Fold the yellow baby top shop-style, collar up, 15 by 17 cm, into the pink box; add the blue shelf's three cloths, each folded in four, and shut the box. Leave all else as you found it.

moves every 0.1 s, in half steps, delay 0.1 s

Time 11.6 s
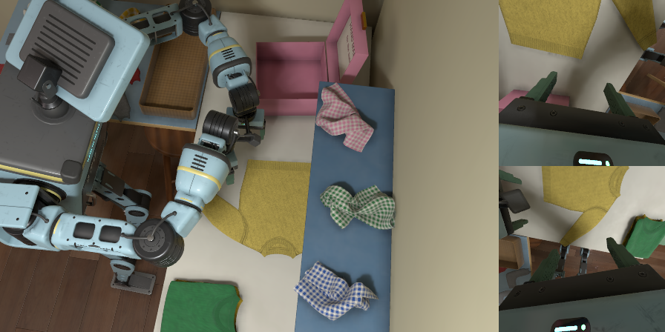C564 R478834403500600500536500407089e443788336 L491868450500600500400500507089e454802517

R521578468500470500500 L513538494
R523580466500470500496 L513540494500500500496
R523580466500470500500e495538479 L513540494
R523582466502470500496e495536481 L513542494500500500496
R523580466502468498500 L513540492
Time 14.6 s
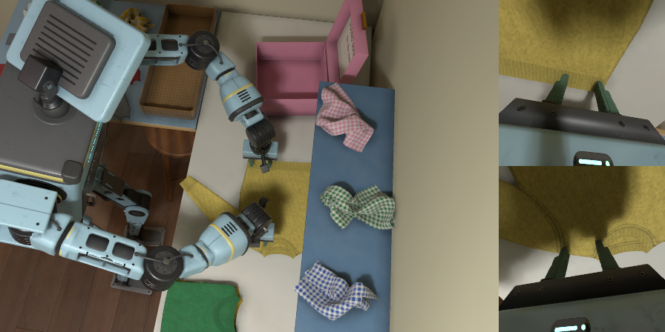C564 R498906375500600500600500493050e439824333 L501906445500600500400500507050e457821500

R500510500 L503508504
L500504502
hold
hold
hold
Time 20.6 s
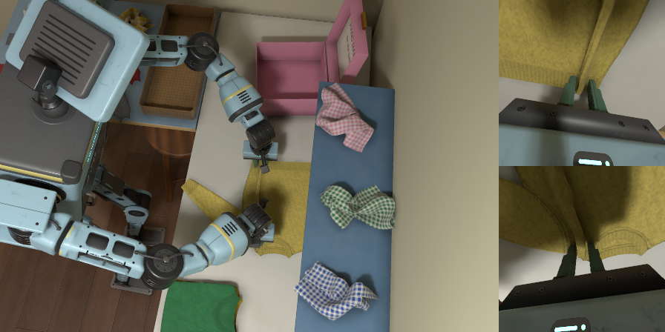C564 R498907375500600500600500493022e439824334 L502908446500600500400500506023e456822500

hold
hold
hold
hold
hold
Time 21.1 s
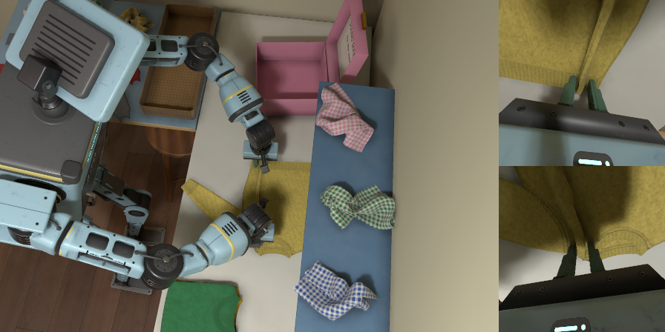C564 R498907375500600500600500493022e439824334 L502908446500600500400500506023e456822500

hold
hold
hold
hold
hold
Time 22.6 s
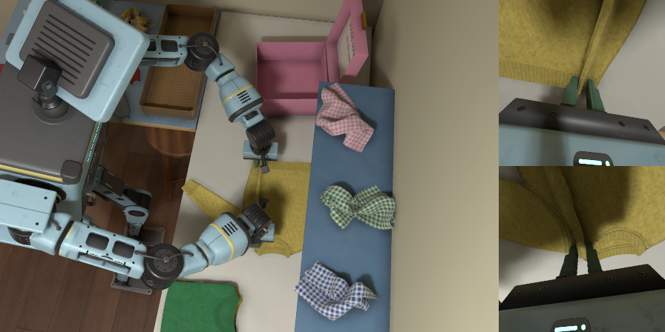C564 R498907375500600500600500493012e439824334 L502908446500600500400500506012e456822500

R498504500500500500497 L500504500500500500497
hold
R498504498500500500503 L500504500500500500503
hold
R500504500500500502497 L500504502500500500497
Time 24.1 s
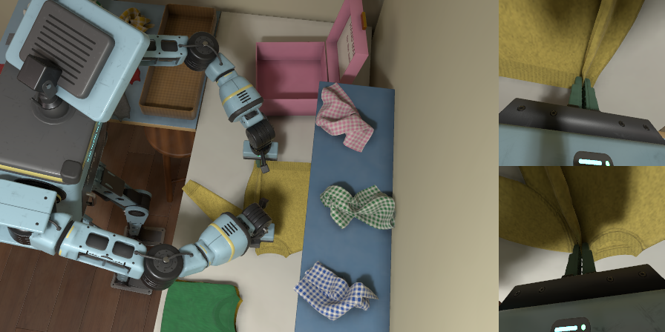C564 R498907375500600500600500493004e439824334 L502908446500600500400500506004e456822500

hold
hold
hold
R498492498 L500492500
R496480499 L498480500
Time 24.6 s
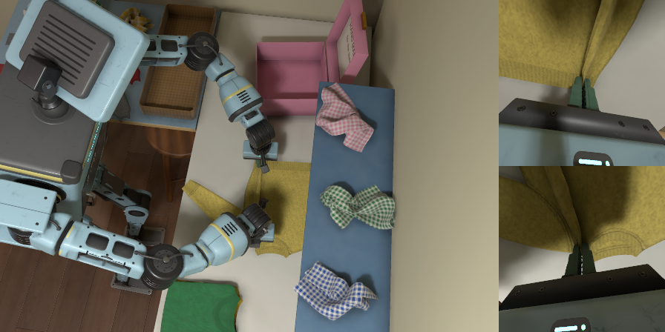C564 R498906375500600500600500493004e439824334 L502908446500600500400500506004e456822500

R498468500 L498468500
R498462500 L498462502
R496458499 L498458500
R494456501 L498456500
R496452501 L498452500e503470510
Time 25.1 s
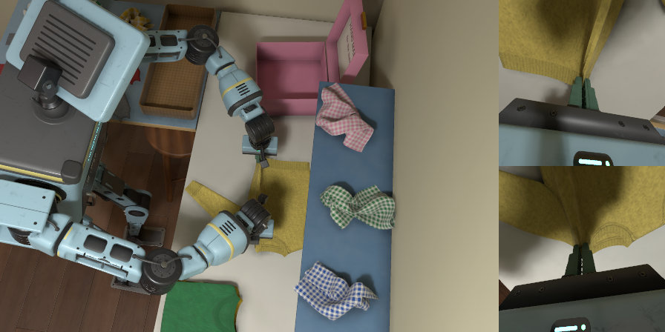C564 R497897375500600500600500493004e439820330 L501898446501600500400501506004e457818503

R496450501 L496450501e503468510
R494450499 L496450503e504472512
R494450499e504468485 L496450501
R494450499 L496450501
R494448501 L498448500
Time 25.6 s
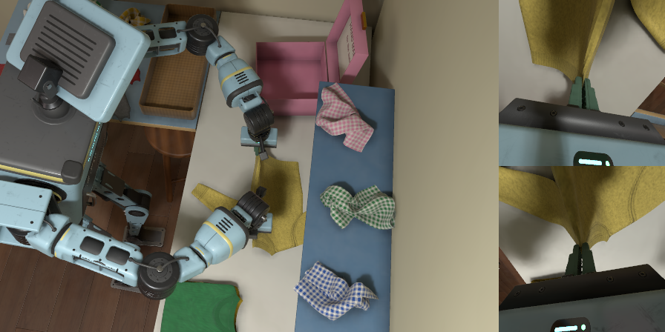C564 R496883375500600500600500493004e439813325 L501884446501600499400501506004e457811507

R492452501 L494452501
R492448501 L496448501500502500500
R490446502498502500500 L494448501
R486446500 L492446501502504502500
R484444500500502502500 L490444502
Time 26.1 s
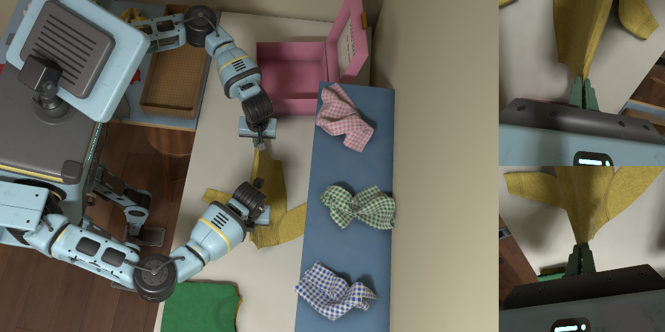C564 R493869376500600500600500492004e439806322 L499870446501600499400501508004e457804509

R484442500500504502500 L488442502500502500500e498468510
R484442502 L486444502500502500500e496468513
R482444503500502500500e496466488 L486444504500504500500e496470511
R480444503500502500500e494466489 L486444504
R478444503500502500500e494468489 L484444502500502500500
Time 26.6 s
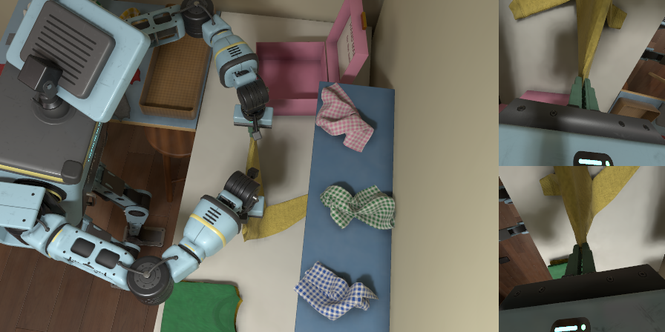C564 R488852376500600500599500489004e438796318 L496853447501600500401501511004e456795513

R478444501500504502500 L482446501500502502500
R476448502 L482448503500504502500
R478448501500502500500 L484448502500504500500
R476452504500502500500 L482452503
R474454504 L479454505
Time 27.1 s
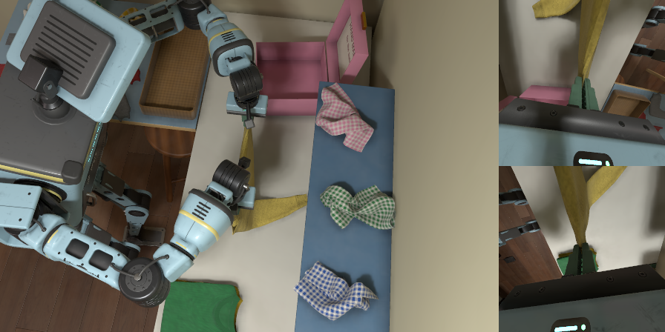C564 R483839377500600500599500487004e436790316 L492840447500600499401500513004e455790514

R472454504 L476456504
R470456503 L472458504
R468456503 L470454505e491472507
R466454503 L466454505
R462456506 L462456506
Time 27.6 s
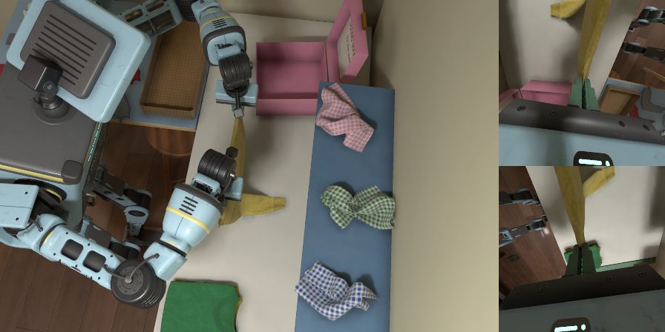C564 R474825378500600500599500487004e434783313 L484826448501600499401501513004e452783518

R460460506 L460460506
R460458504e489470494 L460460506
R460460504 L458462506
R460462504 L458464506
R460468506 L458468506
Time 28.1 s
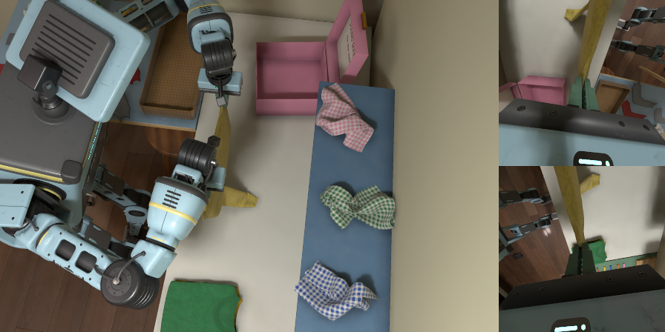C564 R463815379500600500599500487004e431777312 L473816450500600499401501513004e449778521

R462470506 L460470506
R462474504e485466496 L462474506
R464476503e481458495 L462476506
R464478503e485468496 L462480506e489482506
R464482505 L464484505
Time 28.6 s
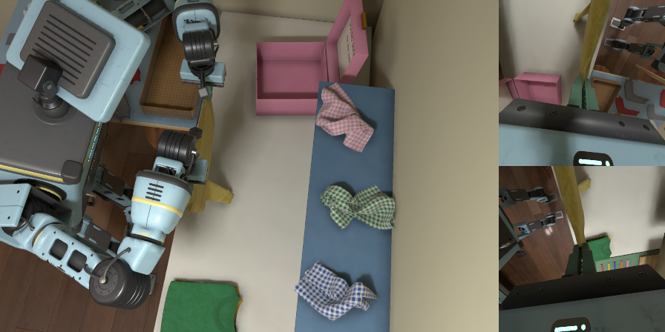C564 R453808381500600500599500486004e427769310 L463809451500600499401500513004e447774524

R462482506 L464482505
R462486504 L462484506
R460486504498500500500 L460484506502500500500
R460484504 L460488506
R460486506 L460488506
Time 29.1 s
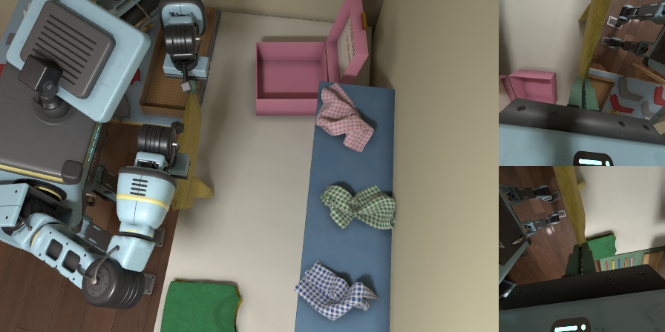C564 R443803382500600500599500486004e425766310 L452804453501600500401501513004e444771526

R462488506 L462488506
R464488505 L462488506
R464488503 L464488505
R466490503e490482498 L468490505
R468490503 L470492505
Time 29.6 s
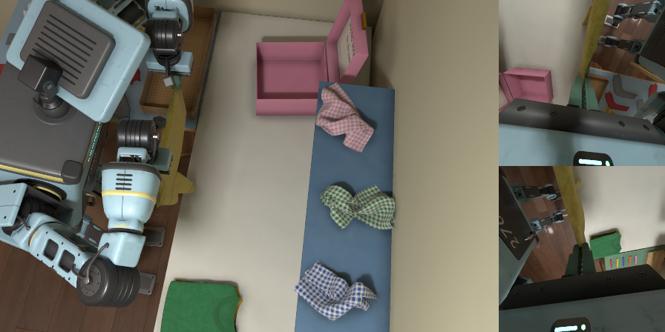C564 R433800384500600500599500486004e423762309 L443801454500600500401500513004e442769527

R472492502 L472492504
R476494504 L476494504
R482494503 L480494503
R486496502 L484496502
R492498501 L492498501
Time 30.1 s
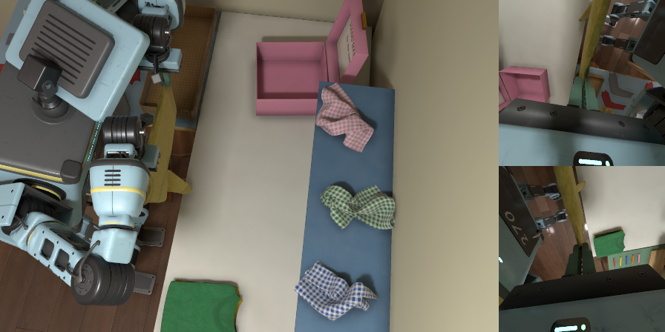C564 R427798384500600500599500486004e422759310 L436799455500600500401500513004e440767528

hold
hold
hold
hold
hold
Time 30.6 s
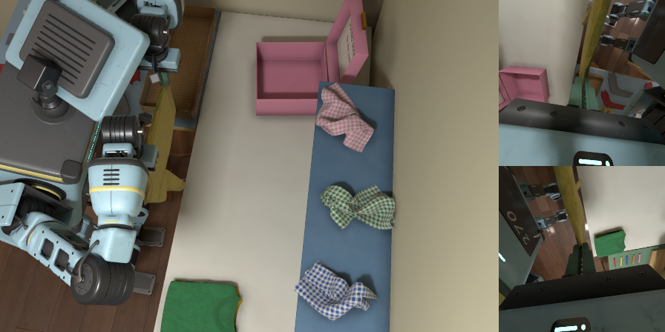C564 R427798384500600500599500486004e422759310 L436799455500600500401500513004e440767528

hold
hold
hold
hold
hold
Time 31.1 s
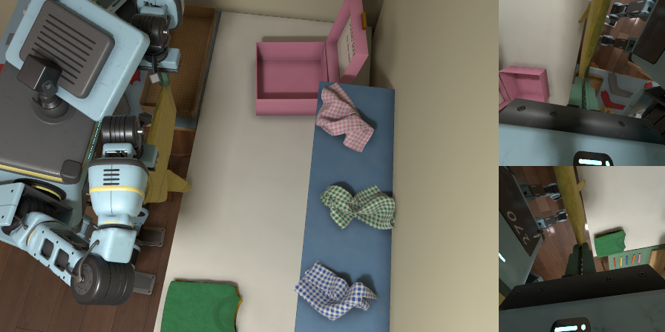C564 R427798384500600500599500486004e422759310 L436799455500600500401500513004e440767528

hold
hold
hold
hold
hold
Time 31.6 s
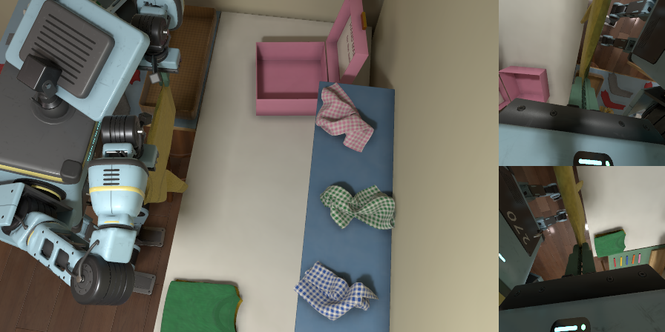C564 R427798384500600500599500486004e422759310 L436799455500600500401500513004e440767528

hold
hold
hold
hold
hold
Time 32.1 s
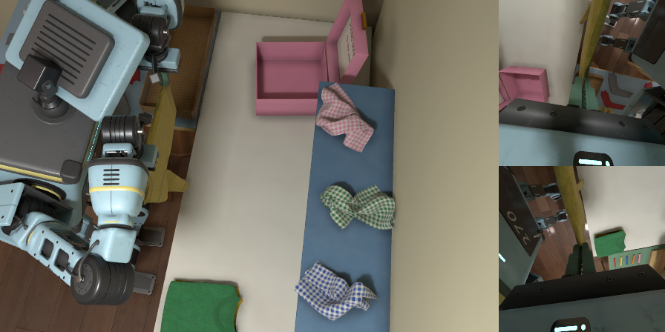C564 R427798384500600500599500486004e422759310 L436799455500600500401500513004e440767528

hold
hold
hold
hold
hold
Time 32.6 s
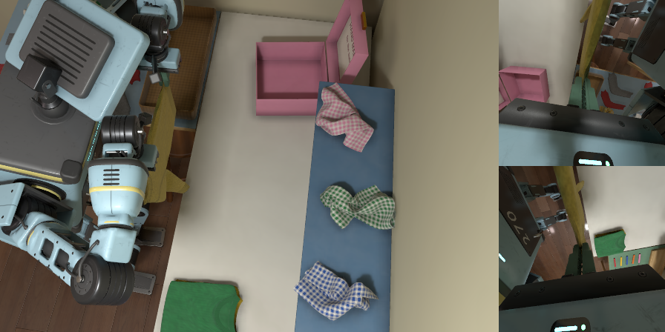C564 R427798384500600500599500486004e422759310 L436799455500600500401500513004e440767528

hold
hold
hold
hold
hold
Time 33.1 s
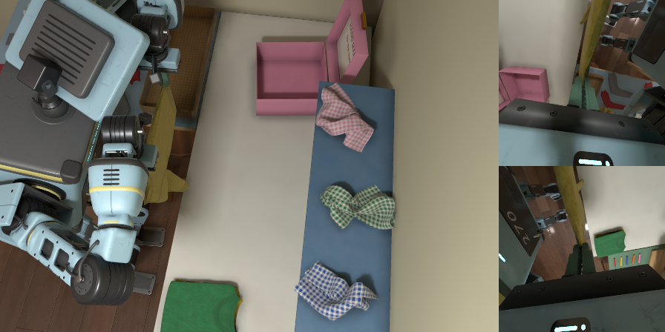C564 R427798384500600500599500486004e422759310 L436799455500600500401500513004e440767528

hold
hold
hold
hold
hold
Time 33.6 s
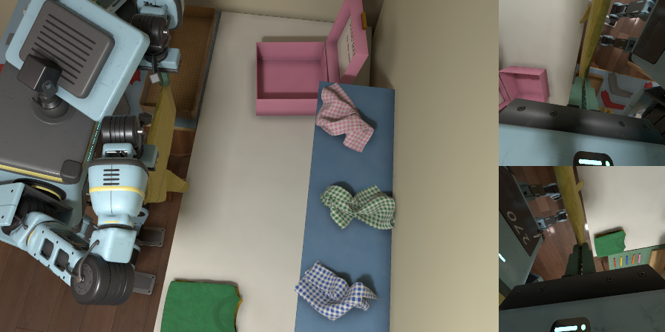C564 R427798384500600500599500486004e422759310 L436799455500600500401500513004e440767528

hold
hold
hold
hold
hold
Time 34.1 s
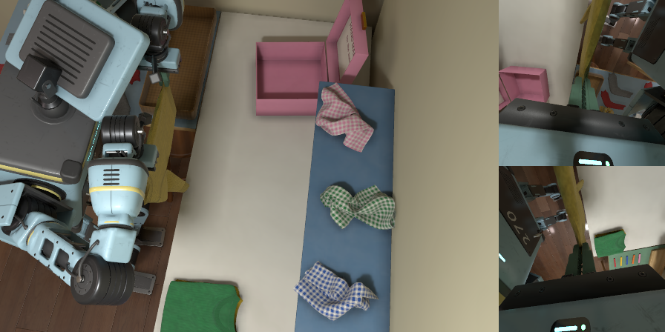C564 R427798384500600500599500486004e422759310 L436799455500600500401500513004e440767528

hold
hold
hold
R492500499501500504500 L492502503501500504500
R484502500501500508500 L484504502501500508500e493494505
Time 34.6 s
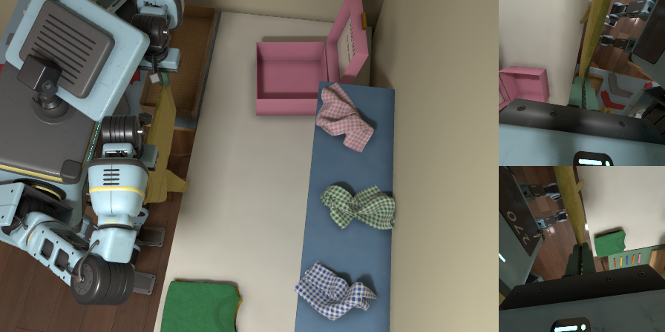C564 R426798384499600500599501486004e422759310 L436799455499600500401499513004e440767528

R478506503502500510500 L478506503502500510500e495496505
R474506504502500510500 L476506504502500510500
R474506502502500510500 L476506504501500508500
R478510501502500510500 L476508504502500510500
R482510501502500510500 L480510503502500510500
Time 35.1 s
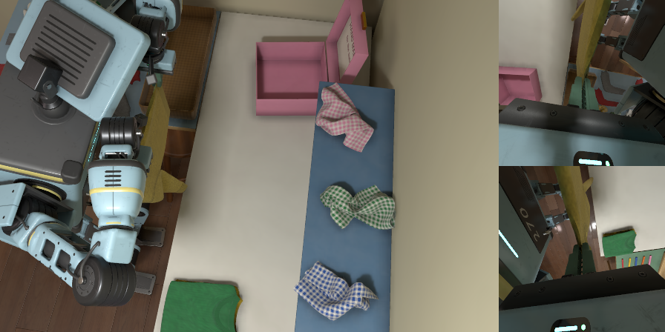C564 R420800385490600502599510486004e423761309 L429801456491600501401491513004e440767529

R486510502499500508500 L488512504502500510500
R492514501499500508500 L494516503501500508500
R498520500 L496520503
R500526500501500504500e503512495 L498524500501500504500
R498530498501500504500e503514495 L500530500501500504500
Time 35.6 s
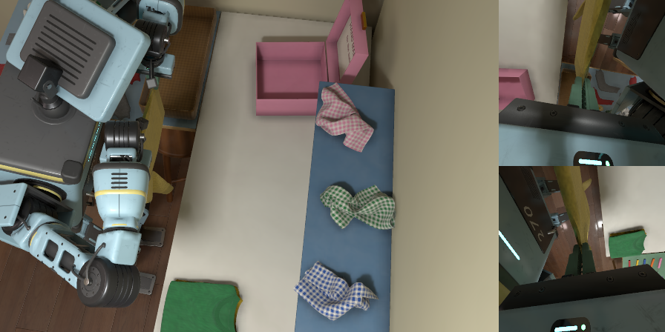C564 R418805386484599502598516486004e424764309 L427806456485599502402485513004e441770529

R500536498501500504500e506518497 L500536500501500504500
R500540500501500504500e505518495 L500540500501502504500
R500542500501500504500e507522495 L500542500501502504500
R500542500501500504500 L500542500501500504500
R498542500501500504500 L498542502501500504500
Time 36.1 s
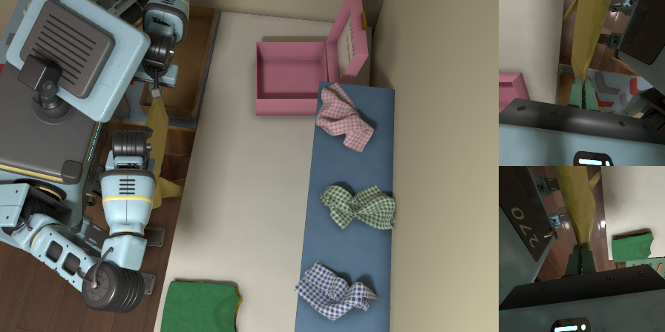C564 R418816386481598502597519487004e426770308 L427817456481598502403481513004e442775530

R500542500501500504500 L500540502501500504500
R502542500 L502540500500500502500
R504542499500500500500 L504542499
R508542499500500498500 L508544499500500498500
R510546498 L512546498
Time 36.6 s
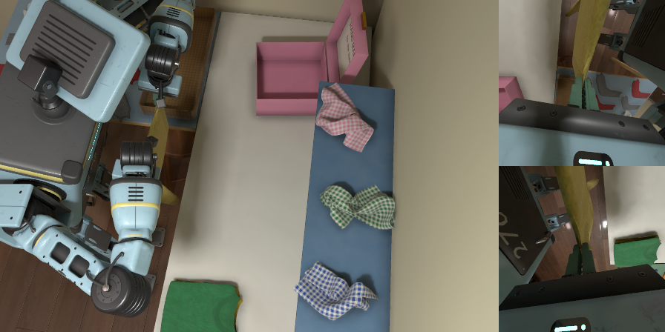C564 R419827386480598503597520487004e428777307 L428828456480598502403480513004e444782531

R514546498 L514546500e502520502
R518548497500500498500 L516546500500500498500
R520548497 L518546497
R520548497500500498500e504522497 L520548497
R522546497 L522546497500500498500
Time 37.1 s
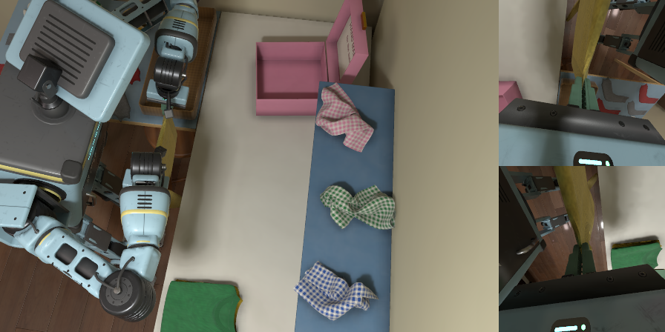C564 R423840385481598503597519487004e430784307 L432841455481598502403481513004e445789531

R522546497500500498500 L524546496
R522546497 L524546496500500498500
R522542497500500498500 L520542497
R514524498 L512524498
R504508499 L504508501
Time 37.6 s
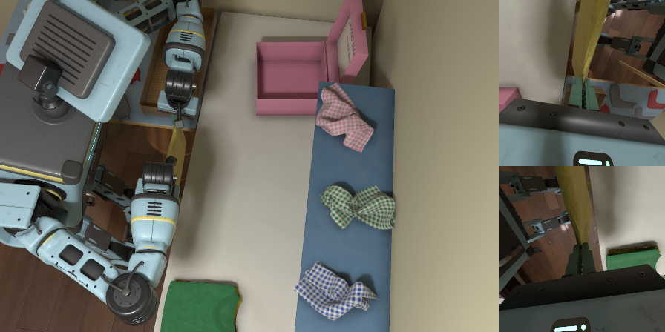C564 R428851384482598502597518487004e431790307 L437852455482598502402482513004e446794530

hold
hold
hold
hold
hold
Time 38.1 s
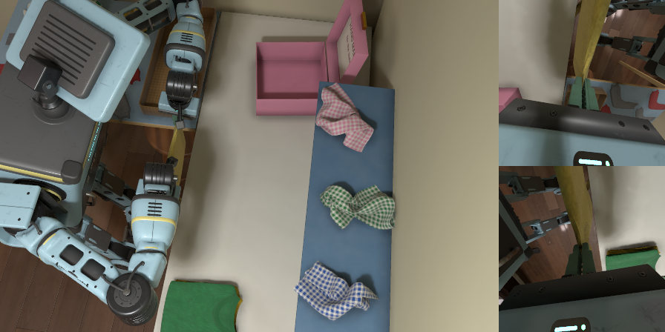C564 R428851384483598502598517487004e431790307 L438852455483598502402483513004e446795530

hold
hold
hold
hold
hold
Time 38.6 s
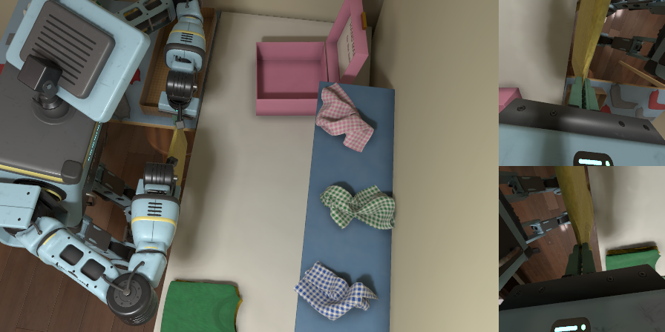C564 R428851384483598502598517487004e431790307 L438852455483598502402483513004e446795530

hold
hold
hold
hold
hold
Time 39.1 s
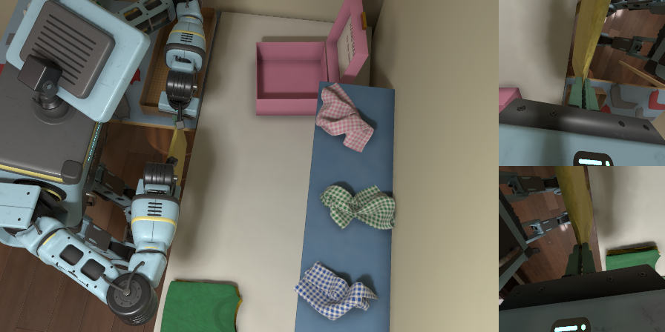C564 R428851384483598502598517487004e431790307 L438852455483598502402483513004e446795530

hold
hold
hold
R502502500 L502502500
R510516498 L510516498
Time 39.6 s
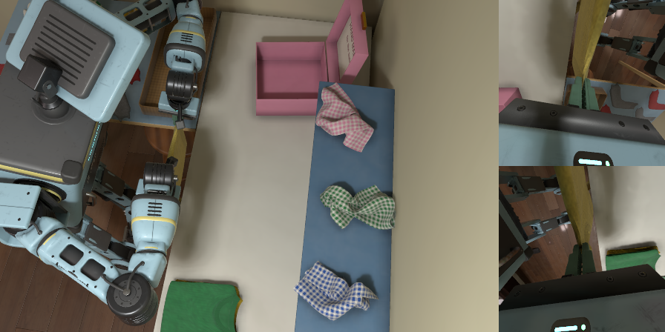C564 R428851384483598502598517487004e431790307 L438852455483598502402483513004e446795530

R520534497 L520534497
R526542496 L526542496
R528540496 L528540496e505514493
R528540496 L530538495e505512493
R530540495 L530538495e505514491
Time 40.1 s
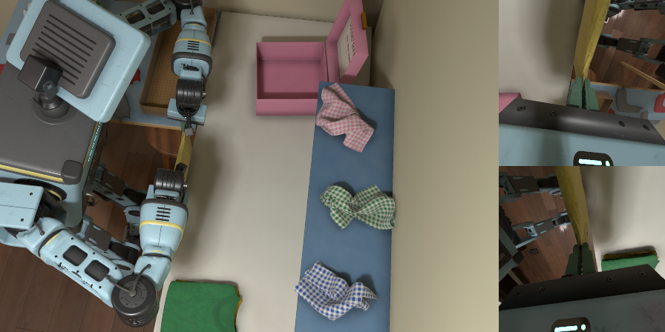C564 R435861383482598502598518487004e431797307 L444862454483598502402482513004e447800528

R532538495 L532538495
R532538495 L534538497
R534538497 L534538495
R534534497 L534536495
R536534495 L536534495500502498500
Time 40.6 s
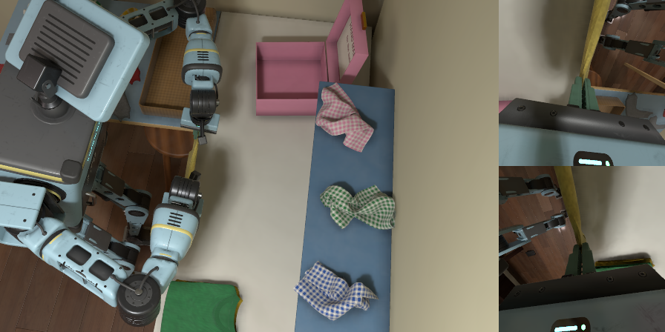C564 R444872382482598502598518487004e432802309 L453873452483598502402482513004e449804525

R538534494500500498500e505512507 L538534494
R540536494e507510509 L540534494500500498500
R542534494 L542534496
R543534493500500498500 L544532495500500498500
R546532495 L545532493e509508480
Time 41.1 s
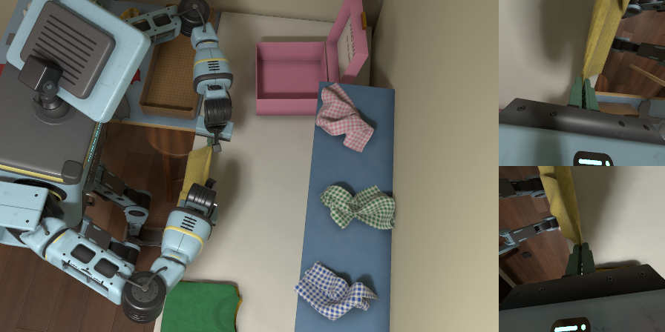C564 R453880381483599502598517487004e434805311 L463881451484599502402484513004e451808522

R546532495500500498500 L545532493500500498500e511508478
R545532493 L545530493e509510478
R543530493500500498500 L545530493500500498500
R544526495 L545526493
R542526496500500498500 L542526494500500498500
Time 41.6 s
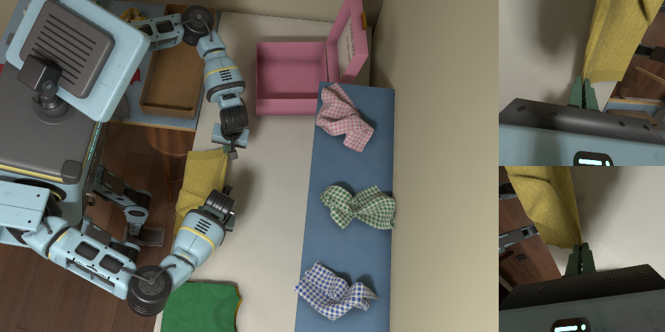C564 R467889379485599502598515487004e436811317 L476890449485599502402485513004e454812515

R540522496 L540522494
R540520494499500496500 L540518494499500496500
R538518494 L538518494499500496500
R538516494499500496500 L538516494499500496500
R538516496499500496500 L538516494499500496500
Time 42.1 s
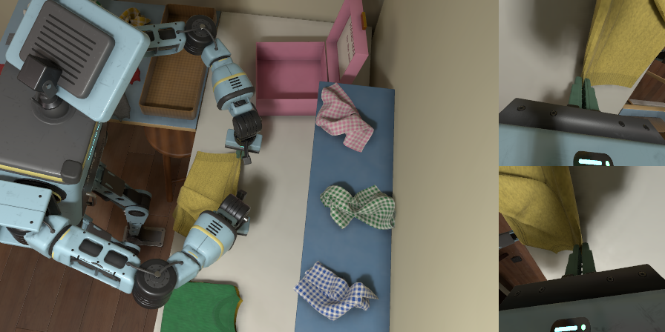C564 R476894378487599501598513487004e437814321 L486896448487599502402487513004e455815510

R538518496499500496500 L538516494499500496500
R536516495 L538514494499500496500
R536514495499500496500 L538514494499500496500
R536514495e507502519 L536514495499500496500e507502477
R534514497499500496500 L534512497499500496500e507500477
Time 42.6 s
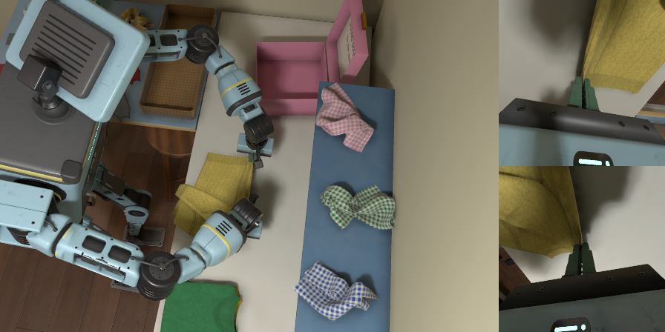C564 R487899376490599501599510487004e439817328 L497900446491600501401491513004e457818502

R534512495499500496500 L534510497
R532510497501500496500 L532510495499500496500
R528512496499502496500 L528512496
R528508496499500496500 L528508496499502496500
R526508496499500496500 L528506496499500494500
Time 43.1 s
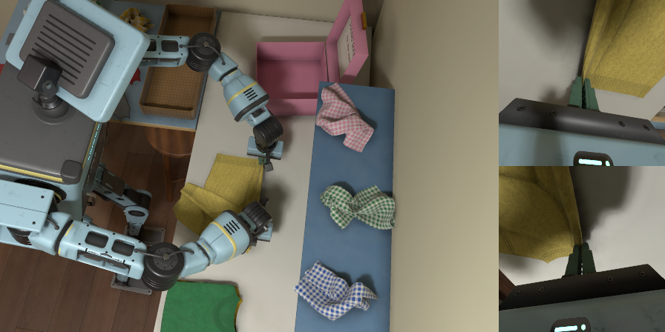C564 R495902375493600501599507487004e440819334 L505903446494600501401493513004e458819496

R524508498499500496500 L526508496
R522508497499500494500 L524506496499500496500
R522506497 L522506497499500496500
R522506497499500496500 L520506497499500496500
R520506497499500496500 L520506497499500496500
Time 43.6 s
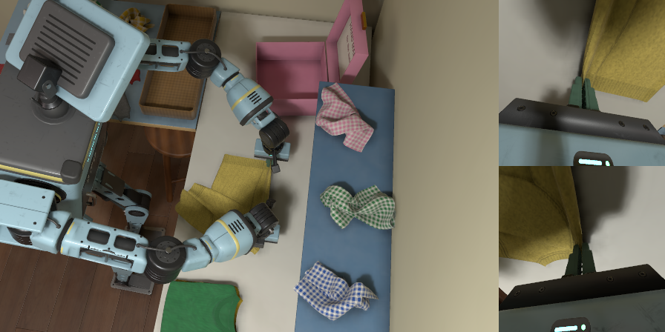C564 R501904374496600501599504487004e441820337 L511905445497600500401497513004e459821492

R518506499499500496500 L518506497499502496500
R516504498499500496500 L516504498499502496500
R512502498499500496500 L512502498499500496500
R506502499 L506500499
L502500500
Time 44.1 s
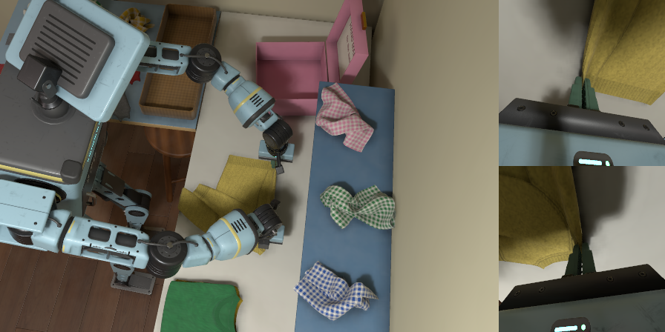C564 R505905374500600500599500487004e441822341 L514906444500600499401500513004e459822489

hold
hold
hold
hold
hold
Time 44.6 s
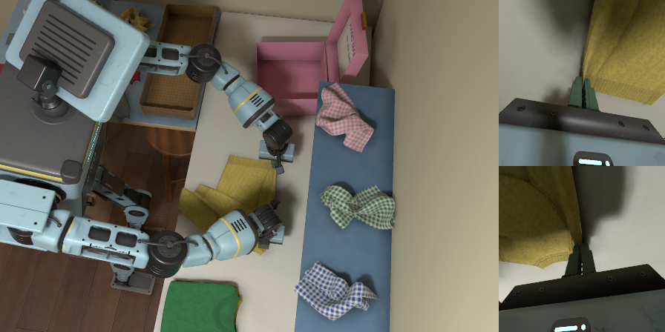C564 R505905374500600500599500487004e441822341 L514906444500600500401500513004e459822489

hold
hold
L502500500500500500510
L506500499500500500507
L508502499500500500516
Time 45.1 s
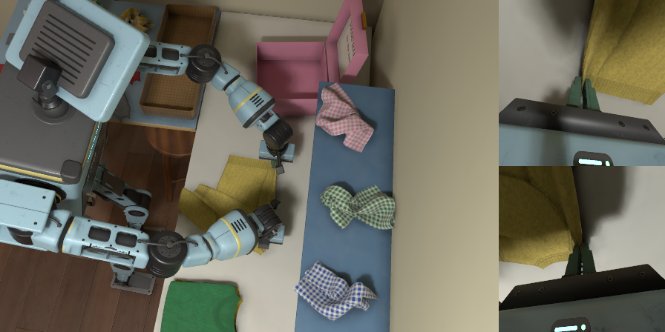C564 R505905374500600500599500487004e441822341 L515906444500600500401500513011e459822488

L510502498
L512500498500500500517
L514500498
L514500498500500500511
L512500498
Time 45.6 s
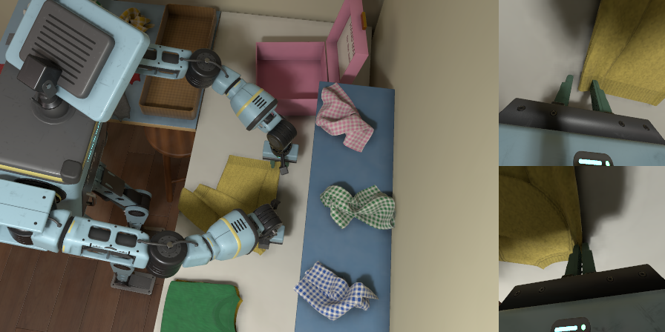C564 R505905374500600500599500487004e441822341 L518906444500600499401500514044e459823483

L508500499
L504500499
L502498500
L500490500
L500482500500500498503
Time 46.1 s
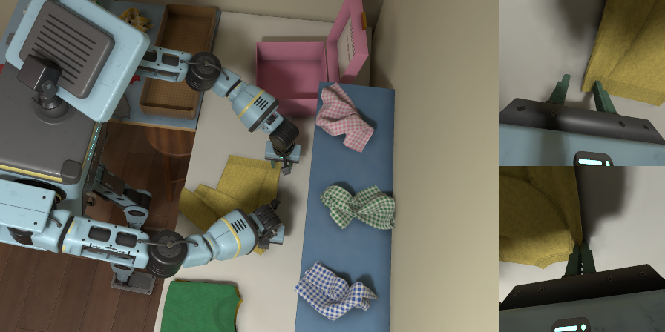C564 R505905374500600500599500487004e441822341 L519906443500600499401500514044e459823482

L498472502
L496466501500500500504
L496462501e507472517
L496462499
L498468502
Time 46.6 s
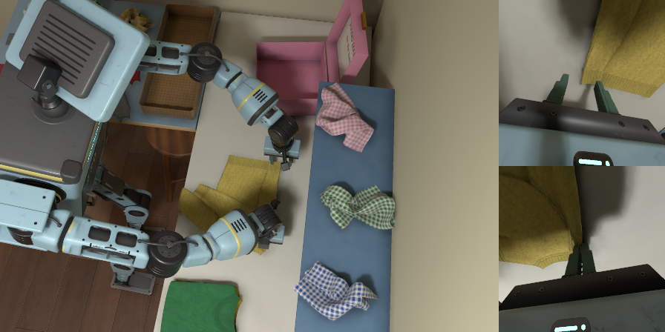C564 R505905374500600500599500487004e441822341 L519897444501600499401501513049e460818487

L496476501
L498486500
hold
hold
hold
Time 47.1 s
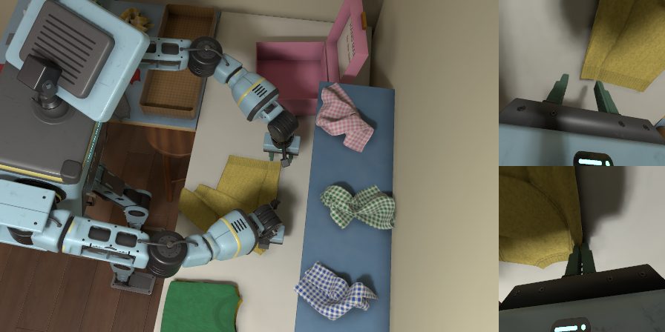C564 R505905374500600500599500487004e441822341 L518893444500600499401501513049e460815489

L483498495500504500500
L464496489500508500500
L449494486502508500500
L443492482502508500500
L436492479500510500500
